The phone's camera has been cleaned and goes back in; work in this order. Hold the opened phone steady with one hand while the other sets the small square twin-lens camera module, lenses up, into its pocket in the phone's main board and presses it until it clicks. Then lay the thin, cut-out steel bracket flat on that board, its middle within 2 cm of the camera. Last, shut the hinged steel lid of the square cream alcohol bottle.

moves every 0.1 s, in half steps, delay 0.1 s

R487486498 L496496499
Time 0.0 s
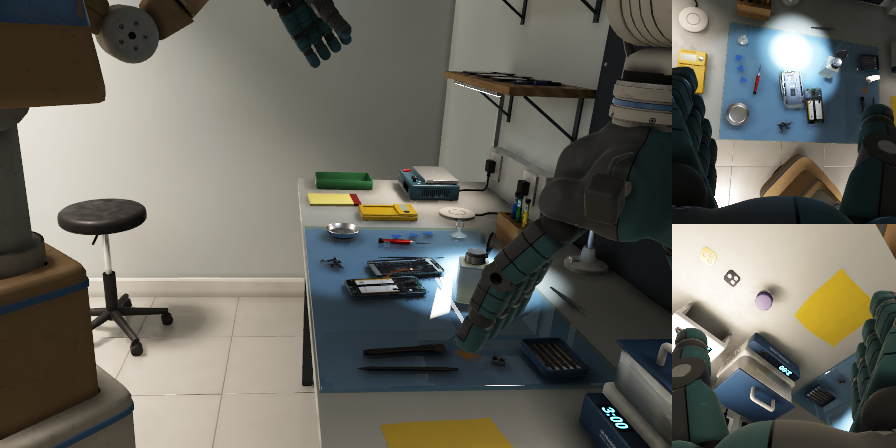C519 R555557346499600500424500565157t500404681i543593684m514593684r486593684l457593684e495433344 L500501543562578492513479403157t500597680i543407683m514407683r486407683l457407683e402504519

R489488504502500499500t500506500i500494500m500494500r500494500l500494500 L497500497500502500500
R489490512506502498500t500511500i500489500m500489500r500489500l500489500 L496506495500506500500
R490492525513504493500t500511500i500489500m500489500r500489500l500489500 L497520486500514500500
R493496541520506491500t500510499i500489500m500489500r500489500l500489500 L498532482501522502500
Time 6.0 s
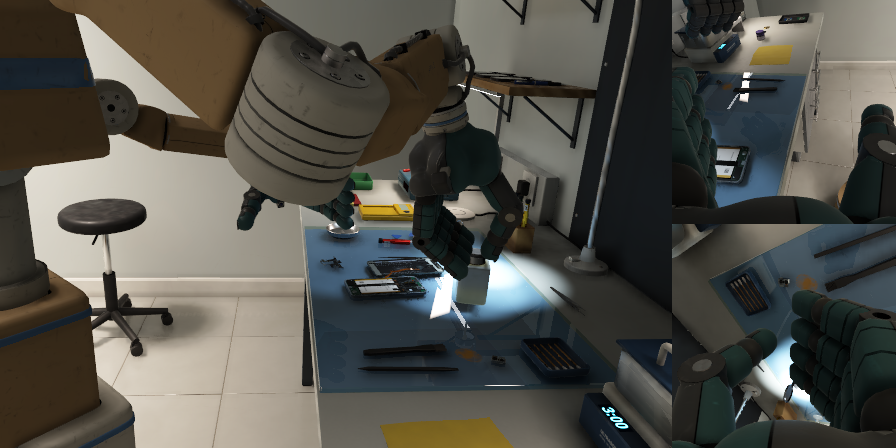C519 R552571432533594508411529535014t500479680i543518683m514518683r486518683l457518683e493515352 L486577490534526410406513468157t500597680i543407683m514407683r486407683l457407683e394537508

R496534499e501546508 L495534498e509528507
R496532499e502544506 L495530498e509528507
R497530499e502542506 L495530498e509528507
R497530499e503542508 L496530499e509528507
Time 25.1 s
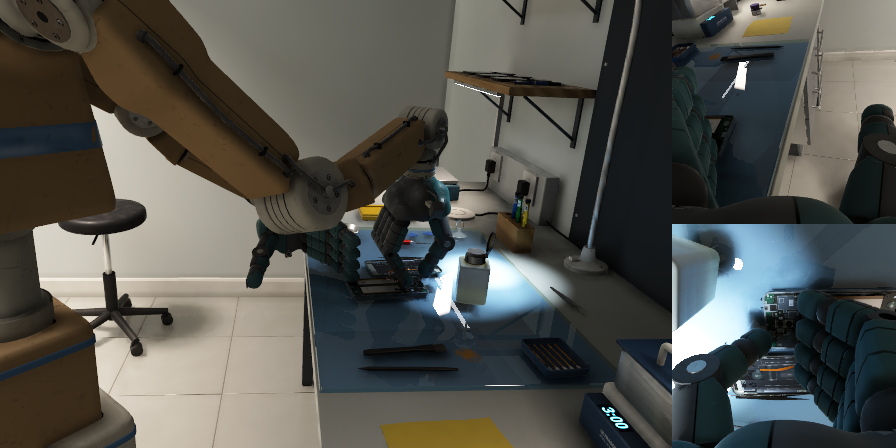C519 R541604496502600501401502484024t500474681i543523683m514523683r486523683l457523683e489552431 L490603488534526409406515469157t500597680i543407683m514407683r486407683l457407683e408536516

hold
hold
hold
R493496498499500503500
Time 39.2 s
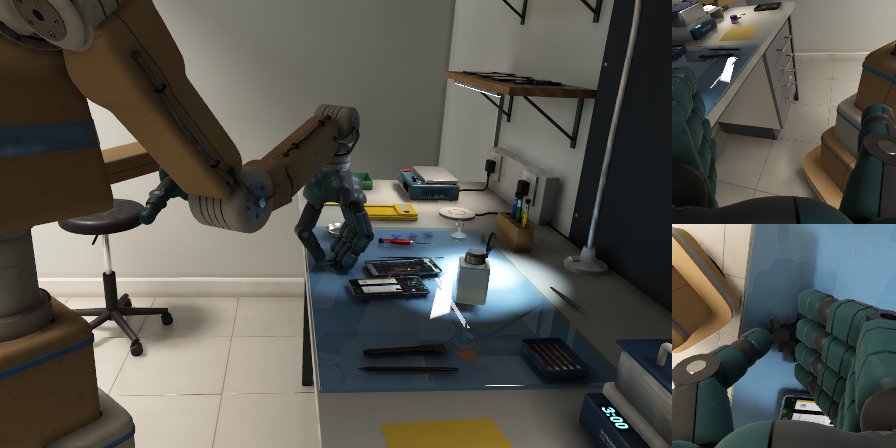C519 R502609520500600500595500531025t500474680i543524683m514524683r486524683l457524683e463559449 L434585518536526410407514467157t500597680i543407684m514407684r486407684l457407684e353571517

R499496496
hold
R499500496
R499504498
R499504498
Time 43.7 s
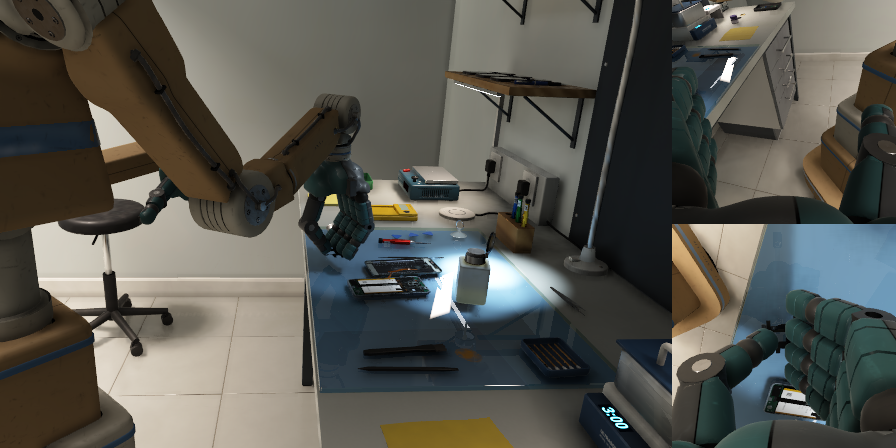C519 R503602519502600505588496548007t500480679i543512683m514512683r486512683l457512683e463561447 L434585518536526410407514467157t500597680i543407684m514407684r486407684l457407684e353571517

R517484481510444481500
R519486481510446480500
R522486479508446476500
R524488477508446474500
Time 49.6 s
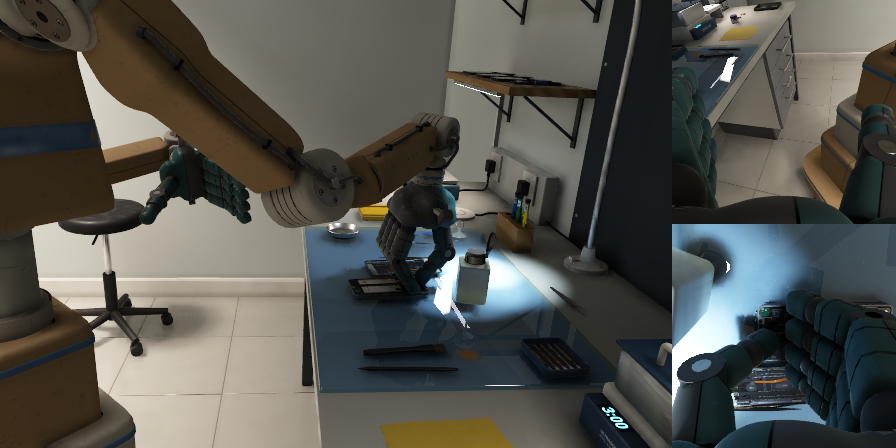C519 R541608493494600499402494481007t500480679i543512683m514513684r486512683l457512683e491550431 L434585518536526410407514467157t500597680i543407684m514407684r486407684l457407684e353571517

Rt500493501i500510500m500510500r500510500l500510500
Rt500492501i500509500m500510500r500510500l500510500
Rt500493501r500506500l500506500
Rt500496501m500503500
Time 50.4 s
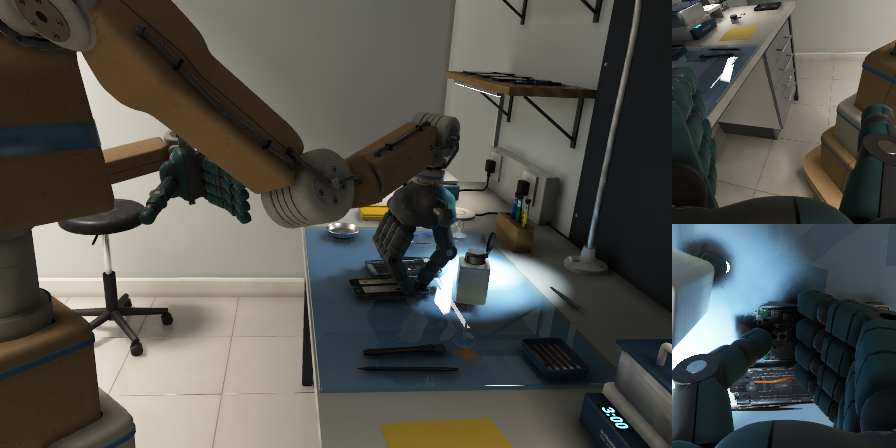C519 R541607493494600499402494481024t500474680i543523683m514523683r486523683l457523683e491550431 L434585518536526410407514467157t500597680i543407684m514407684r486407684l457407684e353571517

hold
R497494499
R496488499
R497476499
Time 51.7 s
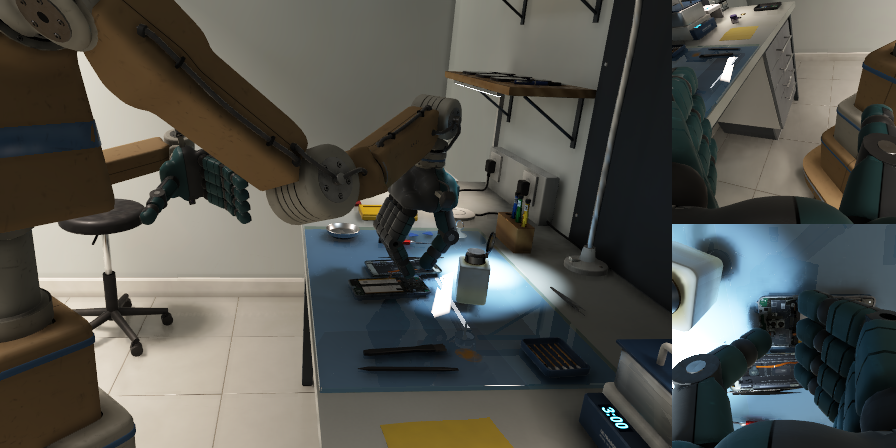C519 R541599493495600499402495482026t500473680i543524683m514524683r486524683l457524683e493549430 L434585518536526410407514467157t500597680i543407684m514407684r486407684l457407684e353571517

R508452493514516480500t500482500i500517500m500517500r500517500l500517500
R514444491520524474500t500483500i500515500m500515500r500515500l500515500
R521442488525530470500i500510500m500510500r500510500l500510500
R536442487528534471500
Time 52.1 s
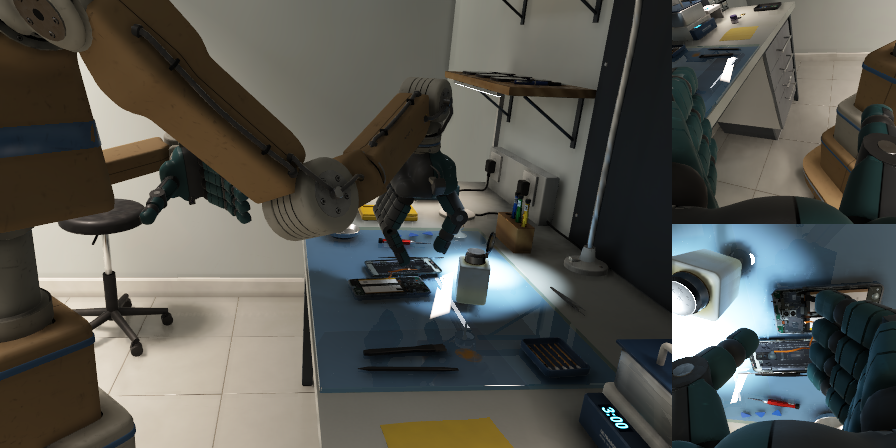C519 R544590492509599509401510494059t500457681i543542684m514542684r486542684l457542684e492552422 L434585518536526410407514467157t500597680i543407684m514407684r486407684l457407684e353571517

R548444487528536477500
R561448487521540486500
R566456488514544497500
R567468491508548504500
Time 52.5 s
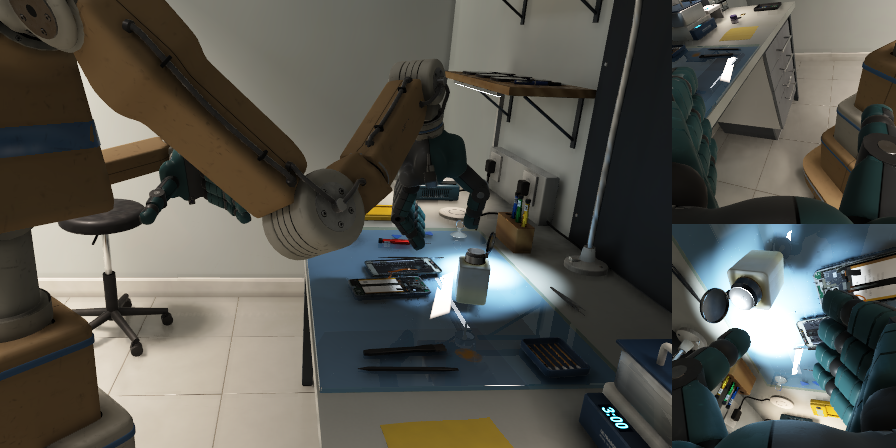C519 R555579489530593521406525524071t500451681i543547684m514547684r486547684l457547684e495552412 L434585518536526410407514467157t500597680i543407684m514407684r486407684l457407684e353571517

R561484493501550508500
R547496494496544506500
R532506495494538502500
R516510497496526499500
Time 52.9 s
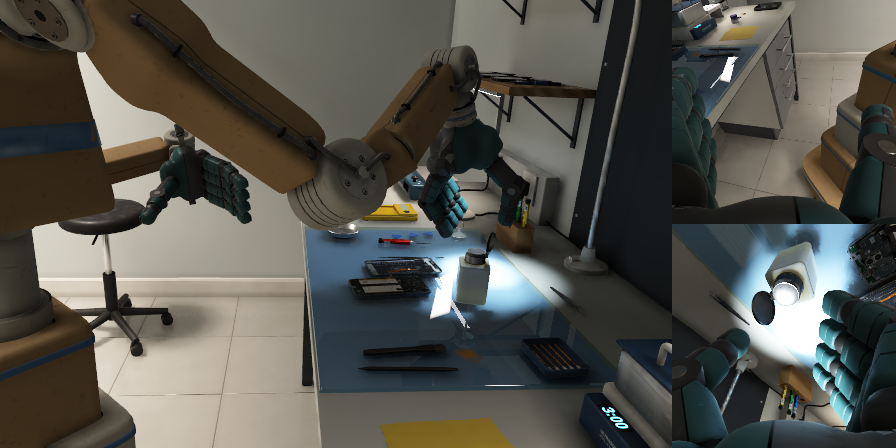C519 R568576488532594512419520556071t500450681i543547684m514547684r486547684l457547684e501544419 L434585518536526410407514467157t500597680i543407684m514407684r486407684l457407684e353571517

R504506499499514496500
R497502499499506496500
R496500499499502498500
hold
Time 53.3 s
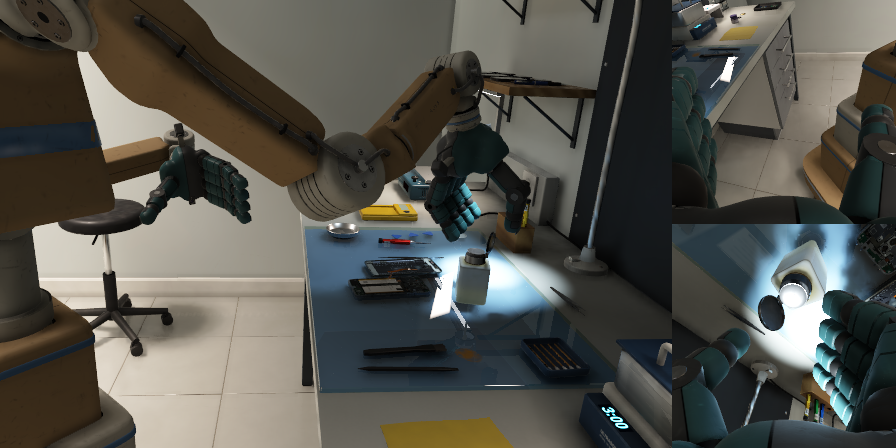C519 R571578487534594505428522566071t500450681i543547684m514547684r486547684l457547684e500543423 L434585518536526410407514467157t500597680i543407684m514407684r486407684l457407684e353571517

hold
R496502499
R494510502
R492522503
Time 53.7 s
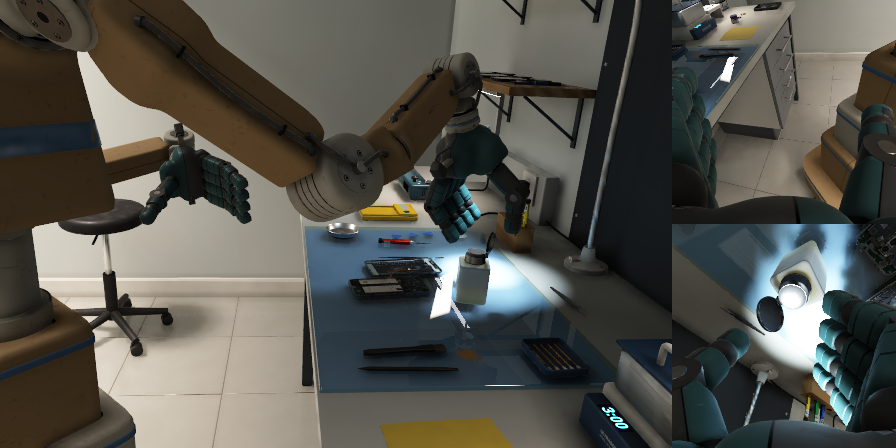C519 R571580488534594505428522566071t500450681i543547684m514547684r486547684l457547684e500544423 L434585518536526410407514467157t500597680i543407684m514407684r486407684l457407684e353571517

R487528505
R481522507
R477510506
R474500505
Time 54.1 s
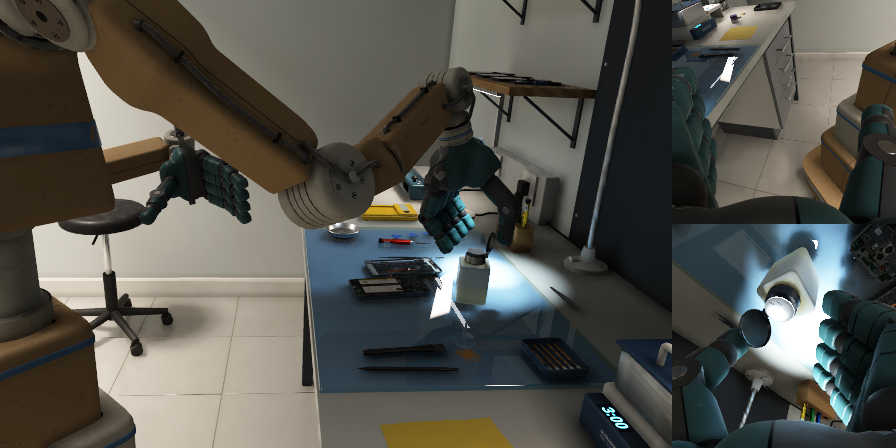C519 R569585489534594505428522566071t500450681i543547684m514547684r486547684l457547684e497547423 L434585518536526410407514467157t500597680i543407684m514407684r486407684l457407684e353571517

R470494504
R468490505
R468494505
R472500504
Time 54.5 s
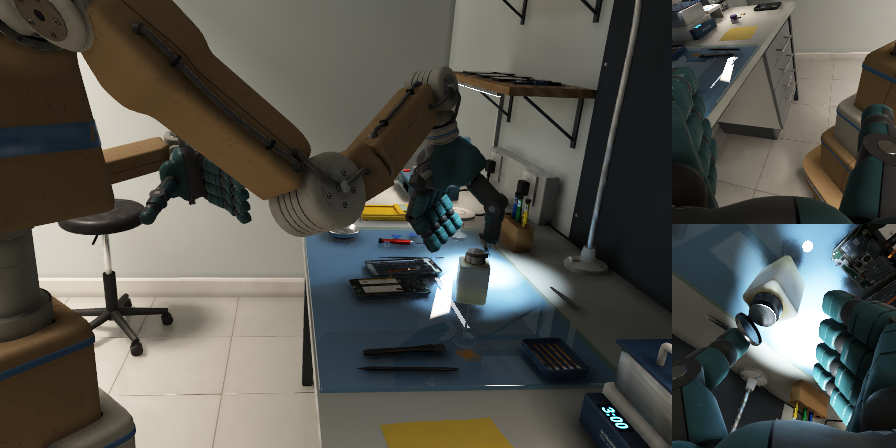C519 R563584490534594506428522566071t500450681i543547684m514547684r486547684l457547684e495550423 L434585518536526410407514467157t500597680i543407684m514407684r486407684l457407684e353571517

R473504503
R478506504
R482506504
R486504503
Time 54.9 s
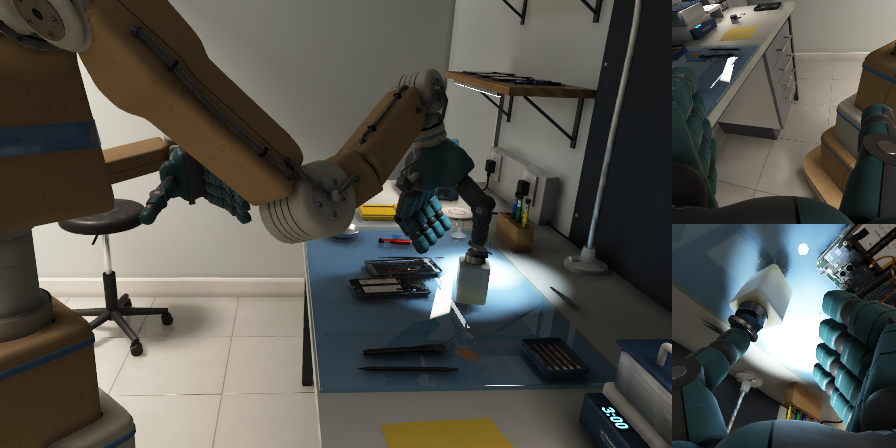C519 R558586491534594505428522566071t500450681i543547684m514547684r486547684l457547684e492553424 L434585518536526410407514467157t500597680i543407684m514407684r486407684l457407684e353571517

R489502500
hold
R497496499
hold
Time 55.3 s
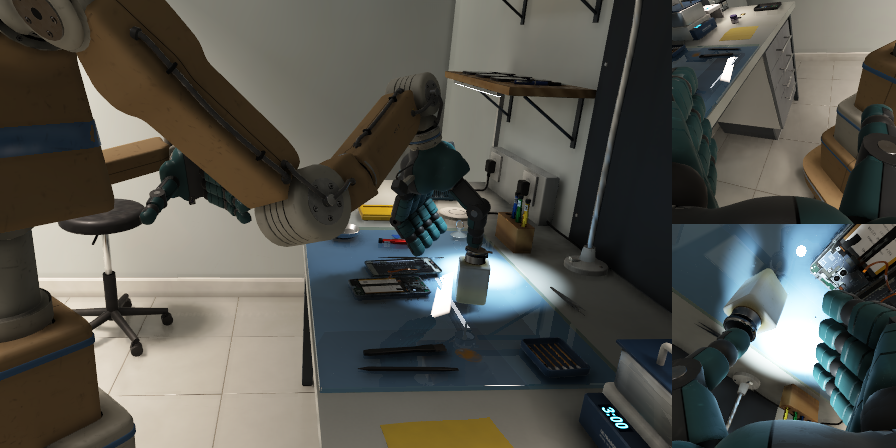C519 R556587491534594505428522566071t500450681i543547684m514547684r486547684l457547684e490554424 L434585518536526410407514467157t500597680i543407684m514407684r486407684l457407684e353571517

hold
hold
R497498499
R497500499
R497502499
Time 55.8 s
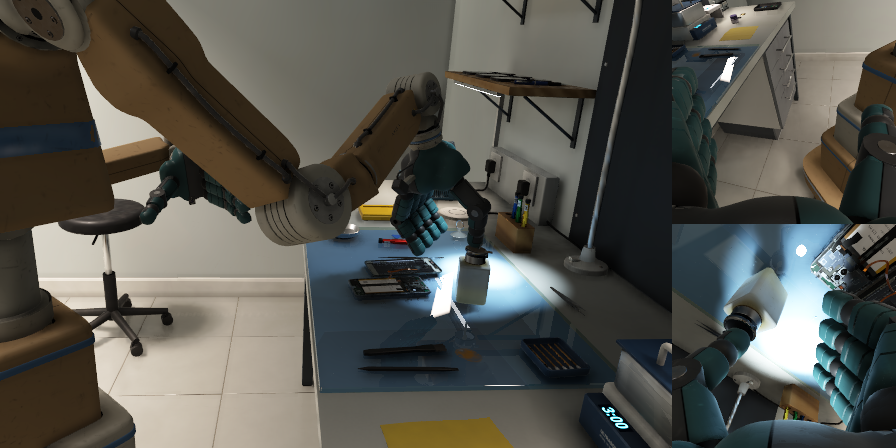C519 R557587491534594505428522566071t500450681i543547684m514547684r486547684l457547684e490554424 L434585518536526410407514467157t500597680i543407684m514407684r486407684l457407684e353571517

R497500499
R497500499
R497502499
R497504499
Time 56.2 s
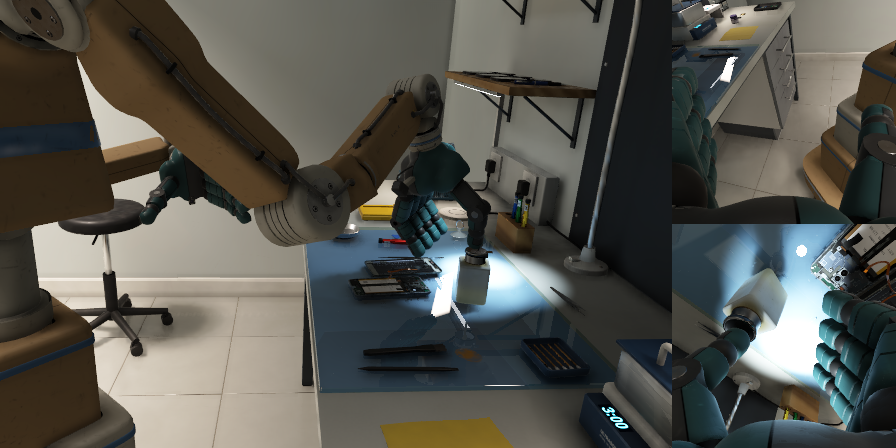C519 R557588491534594505428522566071t500450681i543547684m514547684r486547684l457547684e490554424 L434585518536526410407514467157t500597680i543407684m514407684r486407684l457407684e353571517

R497506499
R497496499500500500500
R497496499501500502500
hold
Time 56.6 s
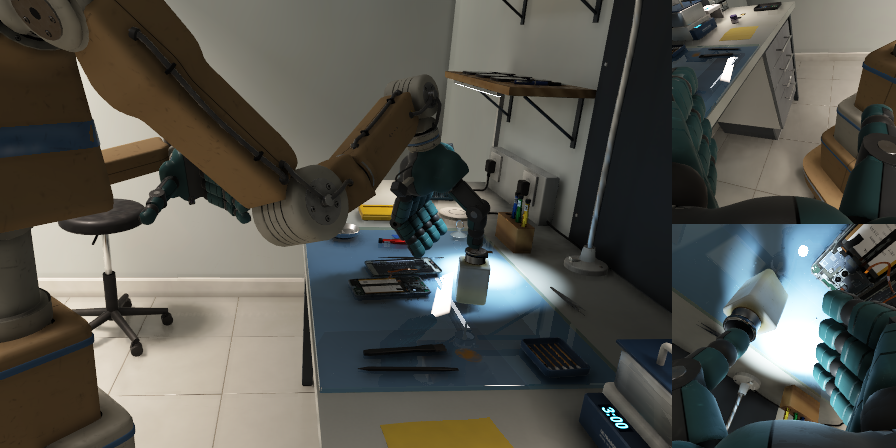C519 R557588491535594505428523566072t500450680i543547684m514547684r486547684l457547684e490554424 L434585518536526410407514467157t500597680i543407684m514407684r486407684l457407684e353571517

hold
hold
hold
R497492499
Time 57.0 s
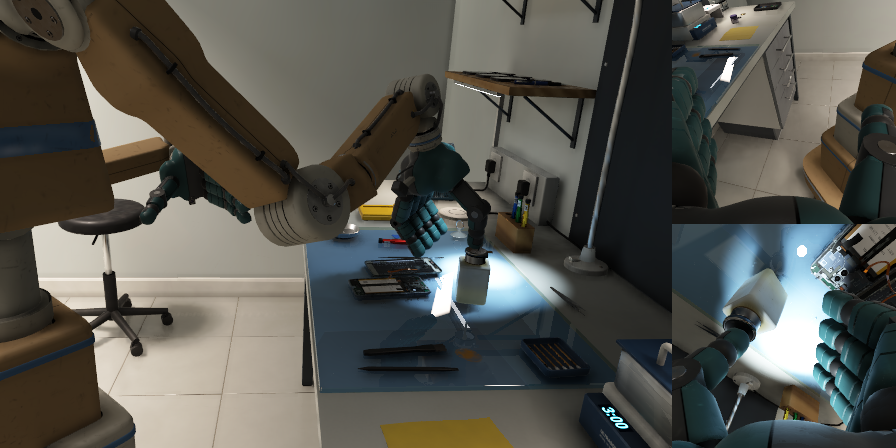C519 R557588491534594505428523566072t500449681i543547684m514547684r486547684l457547684e490554424 L434585518536526410407514467157t500597680i543407684m514407684r486407684l457407684e353571517

R497484499
R497468499
R497454499
R497438499
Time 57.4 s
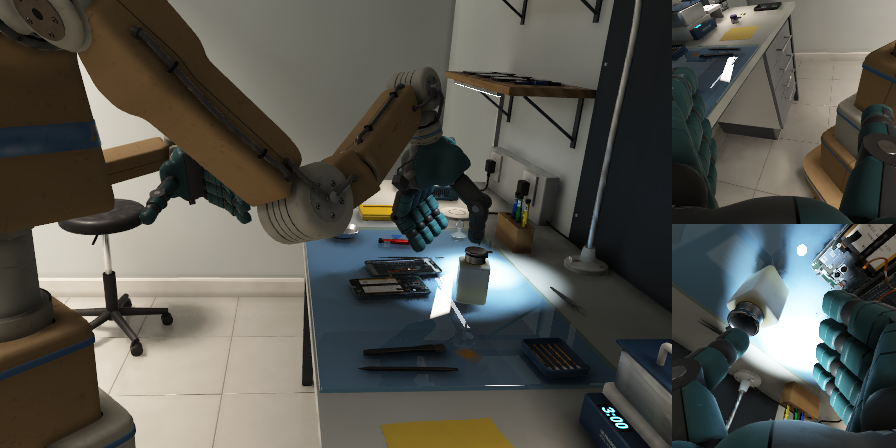C519 R557584491534594505428522566072t500449681i543547684m514547684r486547684l457547684e491553424 L434585518536526410407514467157t500597680i543407684m514407684r486407684l457407684e353571517

R496428499
R497426499
R497434499
R497450499
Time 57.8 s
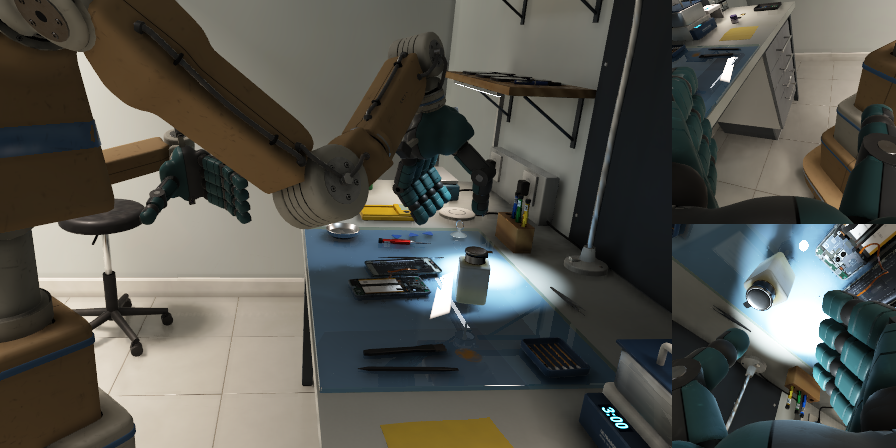C519 R557570491534594506428522566072t500449681i543547684m514547684r486547684l457547684e496548425 L434585518536526410407514467157t500597680i543407684m514407684r486407684l457407684e353571517

R497466499
R497482499
hold
hold
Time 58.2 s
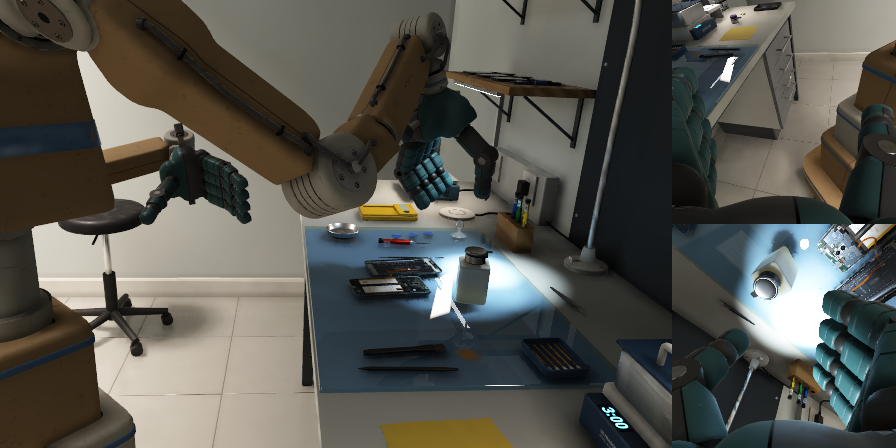C519 R557564491534594505428522566072t500449681i543547684m514547684r486547684l457547684e498544427 L434585518536526410407514467157t500597680i543407684m514407684r486407684l457407684e353571517

hold
hold
hold
hold
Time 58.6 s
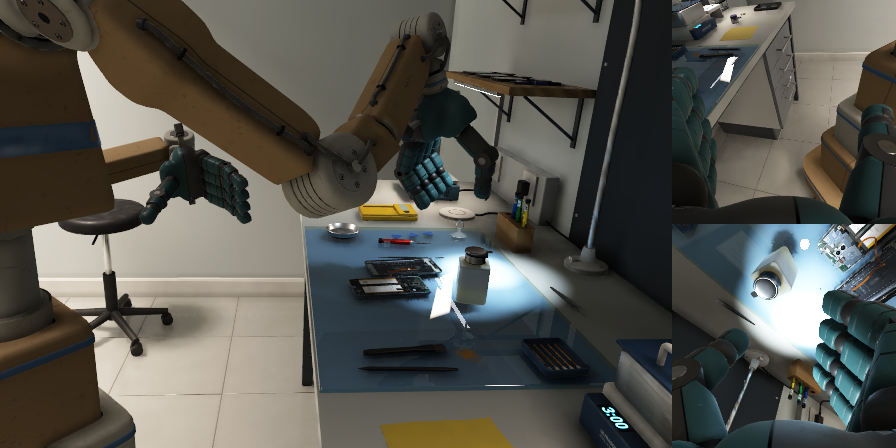C519 R557564491534594505428522566072t500449681i543547684m514547684r486547684l457547684e498544427 L434585518536526410407514467157t500597680i543407684m514407684r486407684l457407684e353571517

hold
hold
R496496499
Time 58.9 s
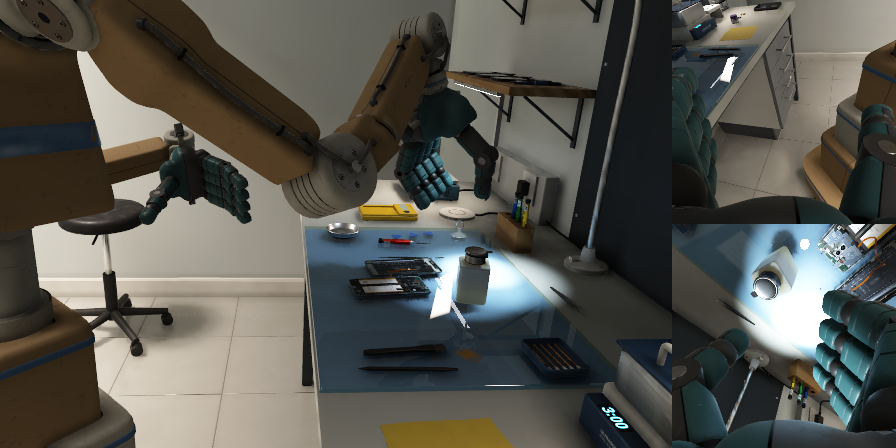C519 R557564491534594505428522566072t500449681i543547684m514547684r486547684l457547684e498544427 L434585518536526410407514467157t500597680i543407684m514407684r486407684l457407684e353571517

done
